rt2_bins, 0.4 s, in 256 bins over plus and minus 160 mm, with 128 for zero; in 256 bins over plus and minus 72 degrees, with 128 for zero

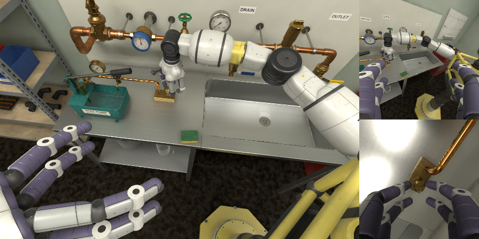R 962 -161 92, 9 -4 -99, 96 -24 10, 44, tips 30 -35 235, 29 35 235, -29 35 235, -29 -34 235. L 521 324 590, 7 -91 -41, -95 -18 24, 202, tips 29 117 235, 29 -117 234, -29 -117 234, -29 117 234. Camera 339 297 965, 40 -34 -85, -64 -77 1

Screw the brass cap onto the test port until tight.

0 138 127 128 127 128 171 234 128 136 126 128 117 126 128 119 126 128 138 126 128 128 128 128 128 128 0 128 128 128 128 128 128 128 128 128 128 128 128
